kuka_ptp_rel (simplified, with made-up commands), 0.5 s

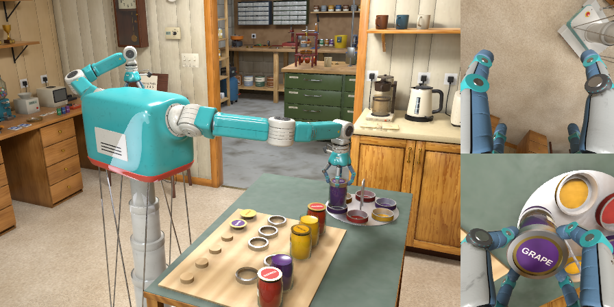R joints 45 78 -49 56 91 -82 56, 444 -658 966, 0 1 -100, 35 -94 0, 64, tips 0 -38 122, 39 0 122, 0 39 123, -39 0 122. L joints 46 92 -15 112 -72 113 -52, 345 439 1203, 0 0 -100, 0 -100 0, 126, tips 0 73 123, 73 0 123, 0 -73 123, -73 0 123. Torso joints 524. Base. Camera -1049 -1360 1645, 72 61 -33, 64 -77 -3

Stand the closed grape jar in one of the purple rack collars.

R: PTP_REL {A1 -1.68, A2 -2.13, A3 -0.14, A4 -2.23, A5 -0.54, A6 2.43, A7 -1.20}
R: GRIP(49.3)
L: PTP_REL {A1 0.63, A2 -0.60, A3 -0.44, A4 -0.18, A5 -0.33, A6 0.34, A7 0.26}
SET_base({forward -0.1, left 0.0, turn_left 0.05})
